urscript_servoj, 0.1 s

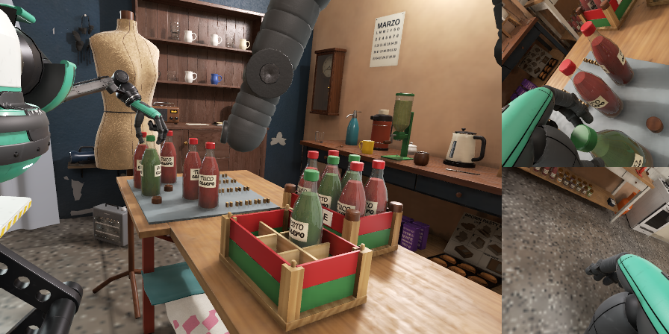R joints 69 118 -40 130 -87 73 -138, 354 -423 359, 0 1 -100, 94 -35 -1, 96, tips 15 -12 123, 21 106 124, 4 106 125, -13 107 122, -28 104 102. L joints 135 122 -106 86 100 -83 -52, 286 644 208, 3 -1 -100, -95 32 -3, 44, tips 15 -17 125, 24 -76 126, 6 -76 125, -10 -40 66, -22 -39 60. Torso joints 264. Base. Camera 262 -520 368, 31 93 -21, 95 -31 6
servoj([1.2074, 2.0529, -0.6939, 2.2682, -1.5244, 1.2803, -2.4034]) # right
rq_move(0) # right
set_thumb([0.015, -0.012, 0.123]) # right
set_index([0.021, 0.106, 0.124]) # right
set_middle([0.004, 0.106, 0.125]) # right
set_ring([-0.013, 0.107, 0.122]) # right
set_little([-0.028, 0.104, 0.102]) # right
servoj([2.3561, 2.1232, -1.8438, 1.5012, 1.7394, -1.4415, -0.9094]) # left
rq_move(138) # left
set_thumb([0.015, -0.017, 0.125]) # left
set_index([0.024, -0.076, 0.126]) # left
set_middle([0.006, -0.076, 0.125]) # left
set_ring([-0.010, -0.040, 0.066]) # left
set_little([-0.022, -0.039, 0.060]) # left
set_torso([0.264])
set_base([0.000, 0.000, 0.0000])

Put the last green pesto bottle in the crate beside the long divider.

servoj([2.3547, 2.1267, -1.8510, 1.5019, 1.7401, -1.4322, -0.9133]) # left
rq_move(137) # left
set_index([0.024, -0.077, 0.126]) # left
set_middle([0.006, -0.077, 0.125]) # left
set_ring([-0.010, -0.039, 0.065]) # left
set_little([-0.022, -0.040, 0.059]) # left
set_base([0.000, 0.000, 0.0001])
